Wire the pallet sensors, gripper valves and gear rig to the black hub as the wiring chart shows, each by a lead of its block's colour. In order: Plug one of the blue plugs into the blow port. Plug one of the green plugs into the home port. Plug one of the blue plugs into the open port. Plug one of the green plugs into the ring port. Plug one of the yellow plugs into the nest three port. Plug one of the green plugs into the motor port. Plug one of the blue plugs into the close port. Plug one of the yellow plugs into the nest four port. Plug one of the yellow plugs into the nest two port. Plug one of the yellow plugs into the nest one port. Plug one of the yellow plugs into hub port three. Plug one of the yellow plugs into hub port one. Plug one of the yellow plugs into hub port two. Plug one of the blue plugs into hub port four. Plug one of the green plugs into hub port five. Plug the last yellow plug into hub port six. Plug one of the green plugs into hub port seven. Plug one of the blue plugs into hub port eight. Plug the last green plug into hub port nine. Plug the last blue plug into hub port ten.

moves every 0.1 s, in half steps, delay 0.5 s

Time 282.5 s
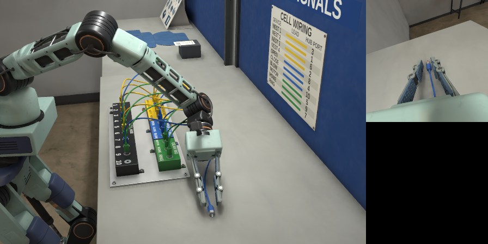C527 R511661465509550414401500490027e442567511

R500504500502500501473
hold
hold
R498504500500502500500
hold
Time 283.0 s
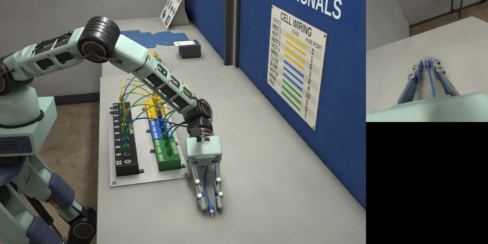C527 R511663465509549414401500489027e442569510

R498504500
hold
hold
R496482501
R493456504
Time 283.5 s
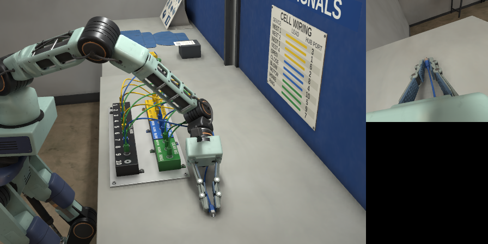C527 R511663465509550414401501490015e442569510

R487426507504500499500
R478408513509500496500
R468394520523502486500e420394484
R459386526536504479500e392382476
R453382526548508476500e370384481
R452384530556510475500e360394490
R447390535564514475500e355412497
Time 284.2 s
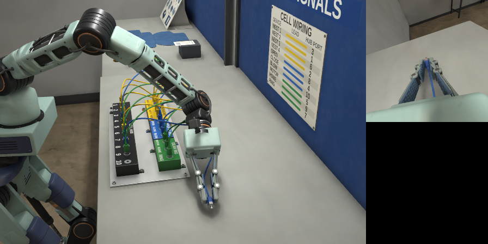C527 R508650466510552415401502489015e436556511

R437400539566516476500e360428506
R429430546565516481500
R420462552562514485500e394458529
R414482553561516490500e410466544
R408490554562516492500e429470556
